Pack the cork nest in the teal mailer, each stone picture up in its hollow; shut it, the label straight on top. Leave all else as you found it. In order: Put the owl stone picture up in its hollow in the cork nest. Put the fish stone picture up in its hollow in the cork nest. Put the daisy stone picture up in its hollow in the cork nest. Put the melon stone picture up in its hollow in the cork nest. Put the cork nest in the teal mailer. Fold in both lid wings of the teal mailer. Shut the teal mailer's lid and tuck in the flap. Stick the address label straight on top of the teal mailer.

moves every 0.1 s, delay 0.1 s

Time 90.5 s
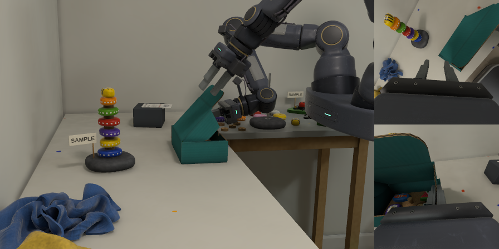C513 R506581612404523486486501599002e542513673 L510550561446583511572540556038e592450522

L495498524490512490500
L494497525489512489500
L495498525489512489500
L498501526489513490500
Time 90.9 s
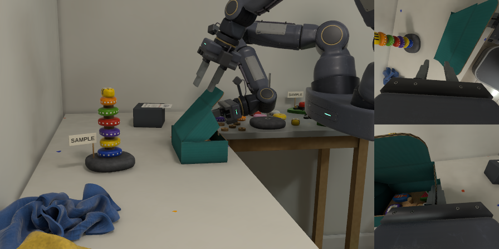C513 R506581612404523486486501599002e542513673 L508550570459591506585536539038e585455523

L501503526490513490500
L504506525491511490500
L507509521492508492500
L511511514495505496500
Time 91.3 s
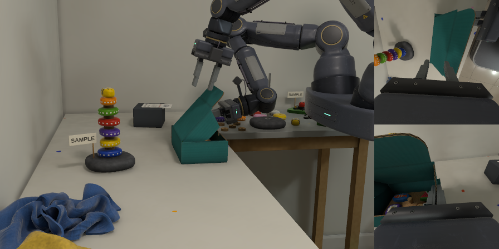C513 R506581612404523486486501599002e542513673 L508552581474596499595526519038e576461530

L513510506498502499500
L513510501
L512511501
L510513501
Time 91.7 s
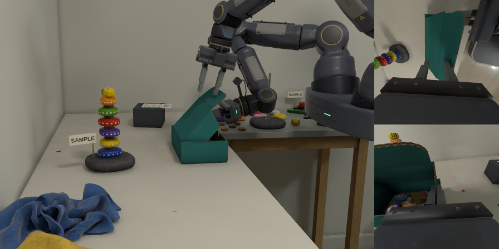C513 R506581612404523486485501599002e542514673 L513556584475597496596525515037e574462534

L509515501
L506517500
L503518500
L499517499
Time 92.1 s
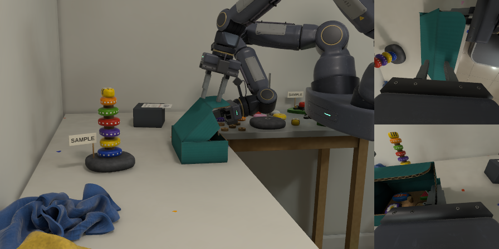C513 R507581612404524486485501599002e542514673 L515562584475597496596525515038e573463535

L496516498
L493514498
L491513497
L492509498
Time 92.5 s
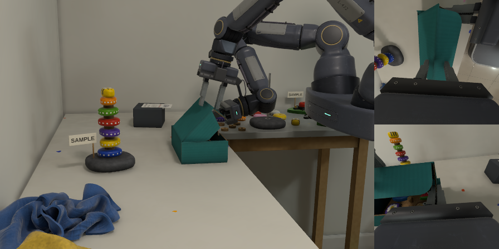C513 R506581612404524486485501599002e542513673 L513567584476597496596524515038e570466536

hold
hold
L499502499500500501483
hold
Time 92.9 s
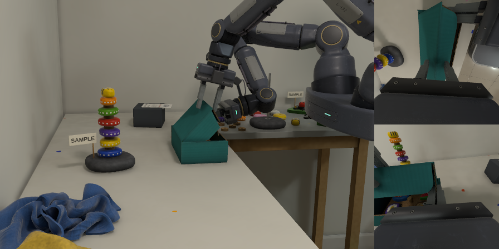C513 R506581612404524486485501599002e542513673 L512568583476597496596524515038e568468536

hold
hold
L501501499
hold
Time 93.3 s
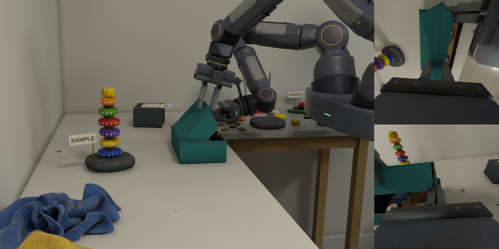C513 R506581612404524486486500599002e542513673 L511568583475597496596525514025e568468536

hold
L502501500501500499496
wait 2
R501498500500500500516 L502501500500500500500
hold
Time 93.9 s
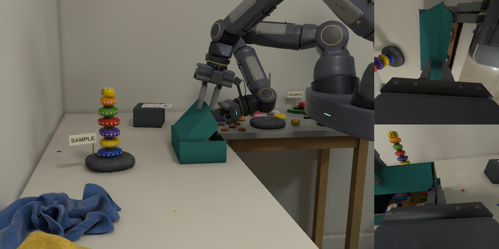C513 R506581612404524486486500599002e542513673 L511568583476597496596525515025e568468536

hold
hold
R501499499
R501500499
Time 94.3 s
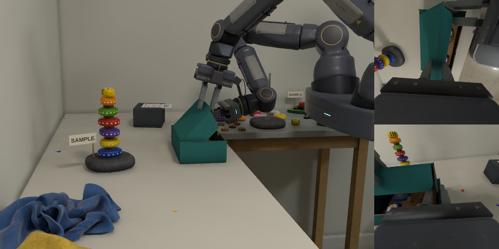C513 R506581612404524486486500599018e542513673 L511568583475597496596525514025e568468536

R502499500
R513496503
R525492508
R521488524e507487517
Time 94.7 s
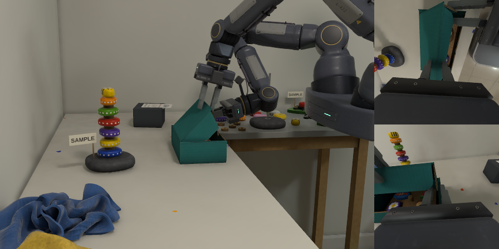C513 R510580612404525486486500599018e542513673 L511568583476597496596525514025e568468536

R507485541500500501500e515472530
R497482549 L501501499
R494479548501500500500
R493478543505500500500
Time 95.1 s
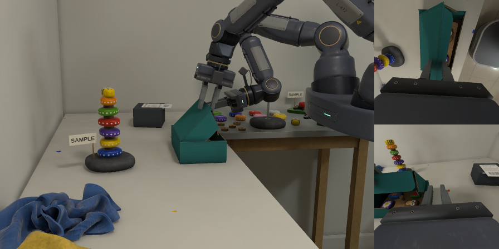C513 R512573629404524486485500599018e548504684 L511568583475597496596525514025e568468536

R493480534510501500500 L501502499
R491488526515501501500 L503505499500500504500
R491496519518501501500e502483491 L506508500499500509500
R491501516519502501500e496490488 L507511500498500513500
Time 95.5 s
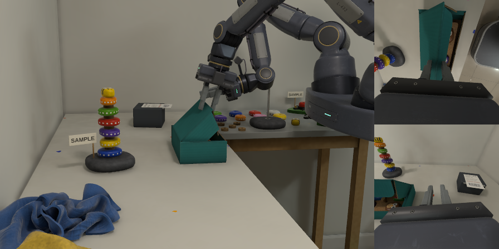C513 R509567643404525490486484598018e558488691 L512569583471596496595529514024e569468537

R492501515519502501500e496494489 L508513500498500514500
R492502516519502501500e496496490 L508514500497500515500e508490535
R492501515519501501500e496496490 L508514499497500515500
R492501515518501501500e496497490 L508514499498500514500
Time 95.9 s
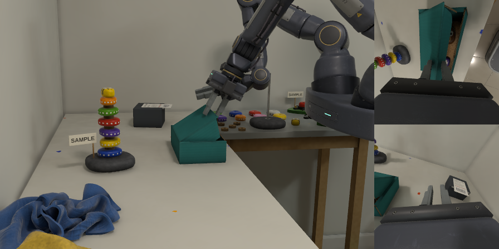C513 R505568650403525500489457590018e557484687 L515575584452587492586549513024e572463547

R492501515519502501500 L507514499498500513521
R492501515519502501500 L506512500499500509500
R492500515518501501500 L506509500
R492501517519501501500 L507507499501500497500
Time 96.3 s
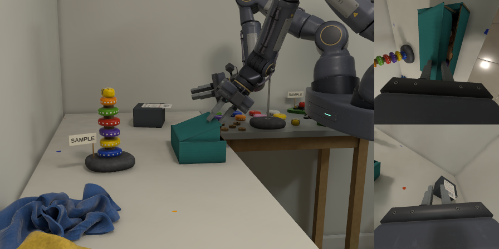C513 R501569657403523508491434575018e555483683 L517580584438578491577562512024e572464558

R492501517519502501500 L507504499501499491500
R492500516519502501500 L504501499501499489500
R492500517519501501500 L504501501502500489500
R492500518519501501500 L506504501502500490500
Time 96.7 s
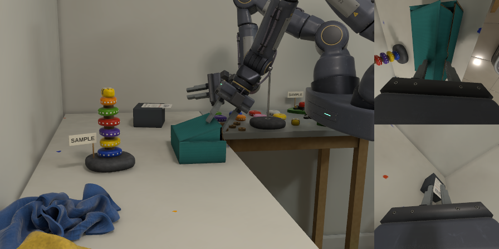C513 R497569664403519516493416554018e553484680 L519581584448585491584553513045e572464557

R491501518519501502500 L506508501502500491500e496504495
R492501519519502502500 L506511501502501493500
R492500521519502501500e493507491 L505513500501501494500
R492500521518502501500 L504514500501500495500
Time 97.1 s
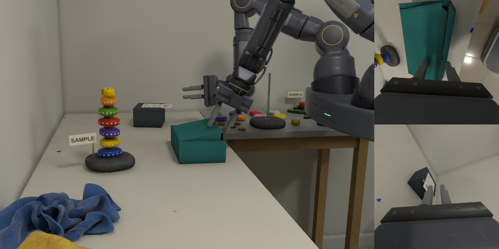C513 R493570673403511522495404528018e550487677 L520585585458591494590542514045e571465555

R492500520518501501500 L503513500501500496500
R493501519516501501500 L503509500
R495500514512501501500 L502502500500500499500
R498500508507501500500 L503488500
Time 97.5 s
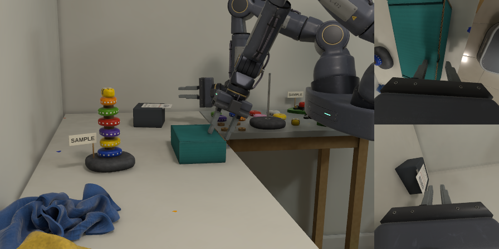C513 R489571681403504526497400504018e548490675 L521589585462592494591538514045e568469554

R500499503 L503475499501500499460
L497470495505499499460
L491474491510497497460
L486483488514496496500
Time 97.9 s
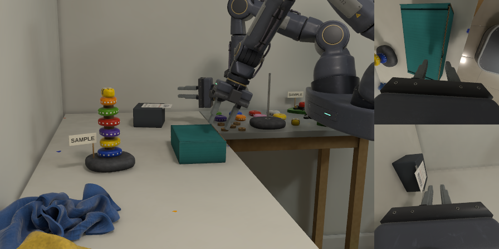C513 R489571683404503526497400500018e548491674 L521580584464593498592536517045e571464548

L484490486516495496461
L483493486517495496500
L482492486517495495500
L482492487517496496500
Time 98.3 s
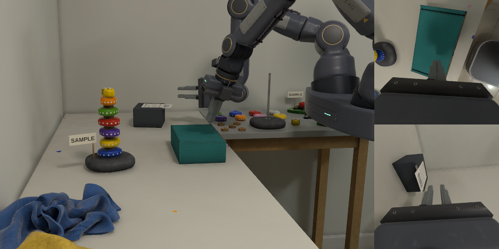C513 R489571683404504526496400501018e548491674 L513575578470594518592524530000e571467528

L482492486517496496500
L483493486517495496500
L483492487516495496500
L486493489513496496500
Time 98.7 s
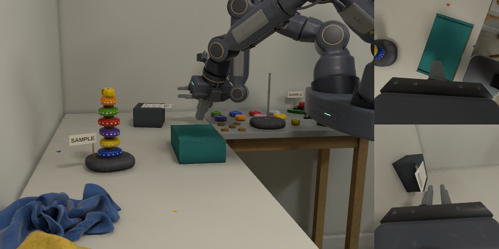C513 R489571682404504526496400501018e548491674 L505572573474589538591509541000e571478508

L490495491510497497500
L494497495506499499500
L498498498503500500500
hold
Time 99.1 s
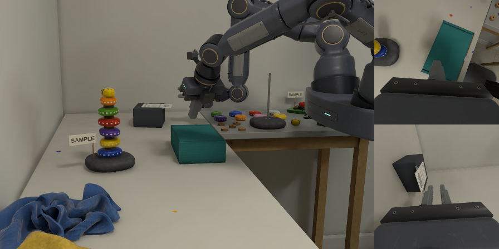C513 R489571682404504526496400501018e548491674 L501571570475584548590501545000e572487499

hold
R500513501
R499525502
R498531503
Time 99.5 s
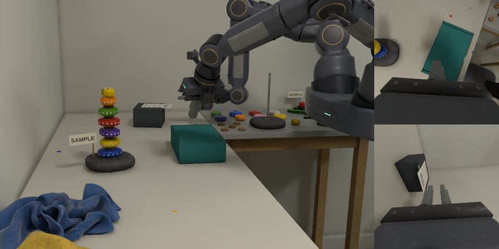C513 R489574683404504527496400501018e547493675 L501570570476584549590500545000e573488499

R495527502500501500500
R490517501 L501499500
R486508501
R484501501e497505493
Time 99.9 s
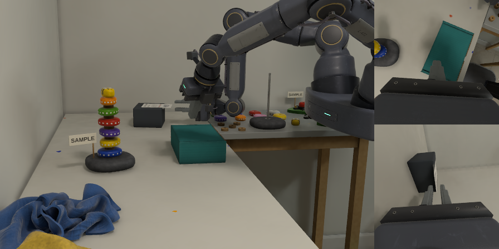C513 R485584684404503527497400501018e544504675 L501570570476584549590500545000e573488499

R485499501
R491499500
R497499500
hold
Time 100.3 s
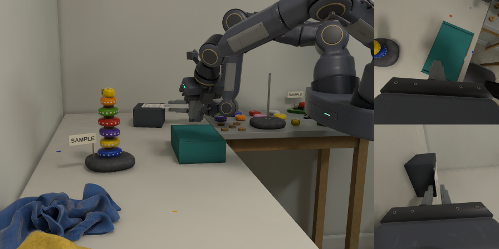C513 R480585684404504527496400501018e543504673 L501571570476584549590500545000e573488499

hold
R501499500501500501482
hold
R501499500500500500500
hold
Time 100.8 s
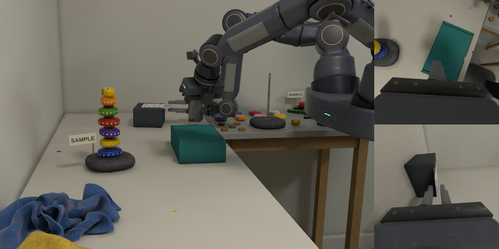C513 R480584684404503527497400500018e543505673 L501570570476584549590500545000e573488499

hold
hold
hold
hold
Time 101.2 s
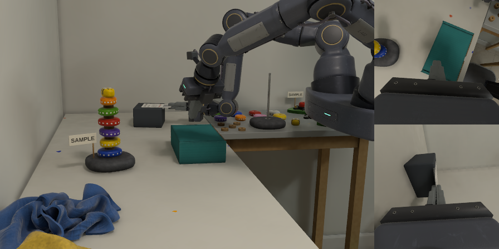C513 R480584684404503527497400500000e543505673 L501570570476584549590500545000e573488499

R505490500
R510480499
R516473499
R518472496
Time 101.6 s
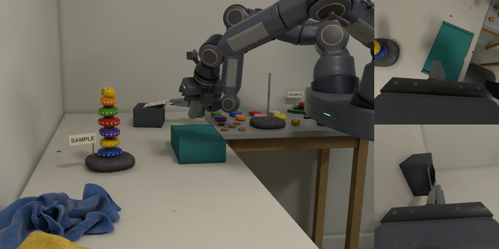C513 R482579684404503527496400500000e544501674 L501571570476584549590500545000e572488499

R519475486500499500500
R519480473500498499500
R517486462500498499500
R514491456500498499500
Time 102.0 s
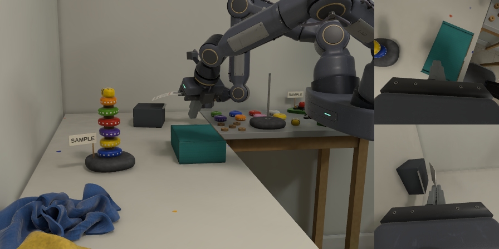C513 R490570676403505526495400500000e547490672 L501570570476584549590500545000e572488499

R513495452500497498500e495497476
R513497452501497498500e494499473
R512498453501497499500e493502474
R512499451500497499500e493504474
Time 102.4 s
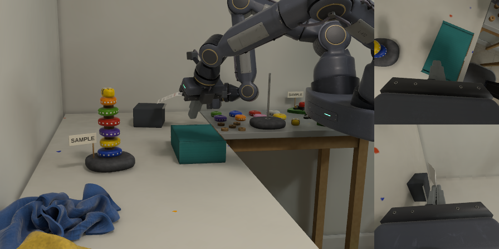C513 R495568656403507522492400499000e545488663 L501571570476584549590500545000e573488499

R513501452500497498500e494506474
R513502453500496498500e496507472
R513503452500496498500
R513504453500497498500
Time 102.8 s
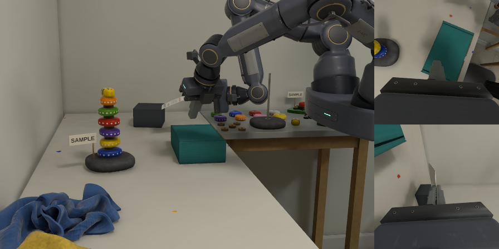C513 R500569636402510517490401499000e543490652 L501571570476584549590500545000e572488499

R513504452500497498500
R513504454500496498500
R513504452500496498500
R513503453500497498500
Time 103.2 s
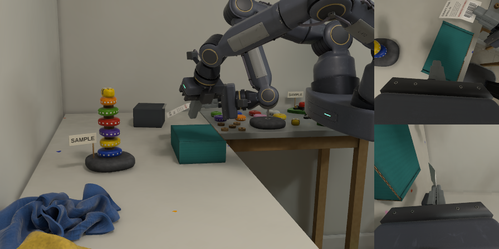C513 R505571615402513512487401498000e542494640 L501570570476584549590500545000e573488499

R513503452500497498500
R513503454500497498500
R511502462500497498500
R508501472
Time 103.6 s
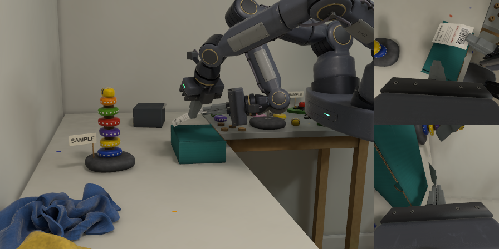C513 R510572595402516508484401497000e543498627 L501571569476584549590500545000e573488499

R505500484
R503499493500499500500
hold
hold
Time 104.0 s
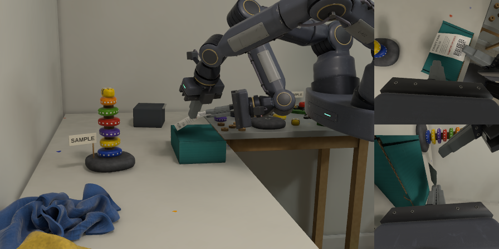C513 R512572589402517507483401497000e544499622 L501571569476584549590500545000e573488499

hold
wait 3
R501500502
hold
hold
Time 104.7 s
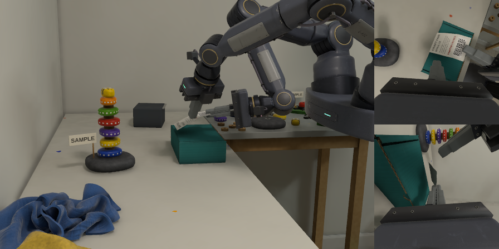C513 R512572589402517506483401497000e544499622 L501571569476584549590500545000e573488499

R500499500
R501500500 L500500503
R503506501 L496504513
R505512501 L492509524
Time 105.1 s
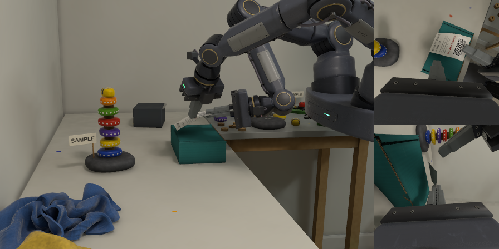C513 R512573589402517506483401497000e544499622 L501571570476584549590500545000e572488499

R505515501 L489512533500499500500e480507526
R505515501 L488513535
R506515501499500500500 L489514532
R505514501 L492515523
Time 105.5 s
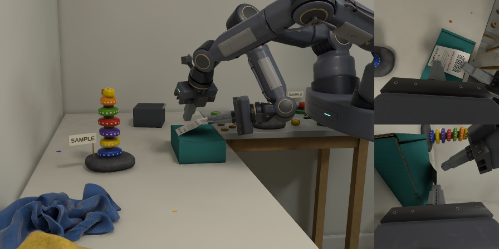C513 R514579589402517506483401497000e543504619 L496575582476584549589500545000e565491509

R504509501 L496516513
L499518505
L501517501
R500499500500501500510 L501511500
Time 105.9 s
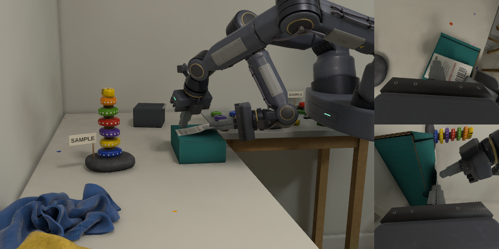C513 R515583590402517506483401498000e543509618 L494583588475584548589500545000e560497514

R500499500500501500508 L501505500
R501499500500500500500
hold
L501503500
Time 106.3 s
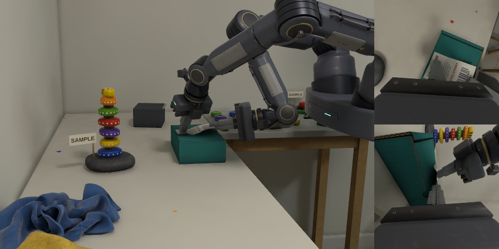C513 R515583589402517507483401498001e543508618 L494585588475584549589500545000e560499514

hold
R502499501
R510498502
R519497504e504498490
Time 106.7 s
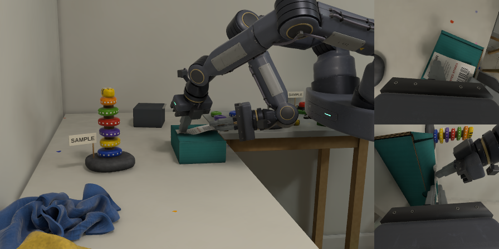C513 R515583589402517507483401498006e543508618 L494585588475584549589500545000e560499514

R522495509e507493485
R520494516500500500540e508488485 L501502500
R515492528500500500540e508482488 L504494501
R509490540500500500540e510476489 L509486501
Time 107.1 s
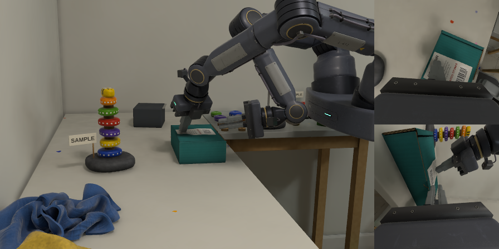C513 R523581593402517506483402498006e545506613 L494585588475584549589500545000e560499514

R502487546500501500540e511473491 L518485504
R496486547500501500540e511475493 L526493505
R492486548500501500540e504479505 L521503504
R491487546500501500540e497485517 L511511502
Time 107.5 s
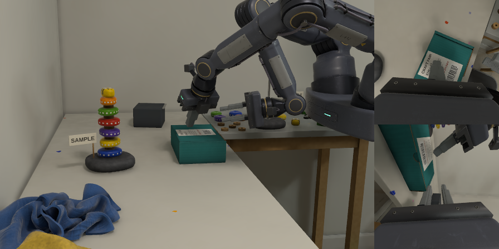C513 R524576611402517506483402498032e549495609 L500581590475584549589500545000e563492513

R492490538500501500540 L504513501
R495492529500500500540 L502510500
R498495516500500500540
R500498506500500500533 L502501500
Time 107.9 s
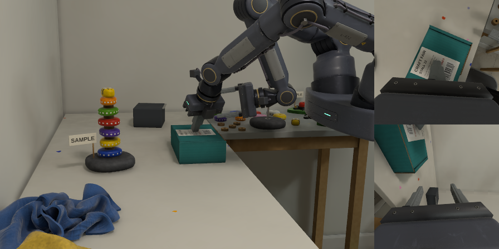C513 R521572627402517506482402498077e548490616 L503585590475584549589500545000e562493513

L504494500
L509486501
L518485504
R501499500 L526493505
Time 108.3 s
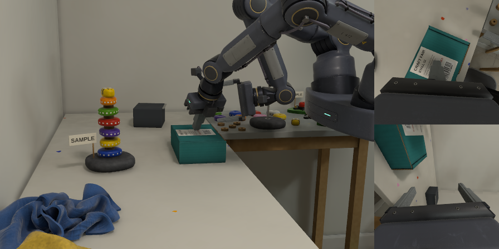C513 R521572628402518506482402498110e548490617 L505583590475584549589500545000e563490513

L522504503e503488505
L511511501
L504512501
L502509501
